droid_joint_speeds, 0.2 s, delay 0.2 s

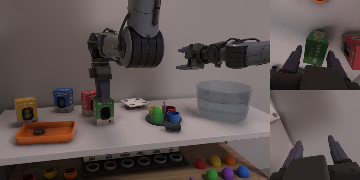R joints -4 18 -52 102 35 -14 -66, 474 -21 232, 93 28 -23, 29 -19 94, 64. L joints -2 2 8 95 14 -99 80, 395 327 105, -8 -1 -100, 97 22 -8, 63. Torso joints 698. Base. Camera -522 402 371, 95 -21 -25, -21 -98 0

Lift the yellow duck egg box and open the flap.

[0.00, 0.01, 0.00, 0.01, 0.00, 0.00, 0.00, 0.32, 0.13, 0.15, 0.30, -0.05, -0.02, 0.17, -0.20, 0.33, 0.000, 0.000, 0.000, 0.00]
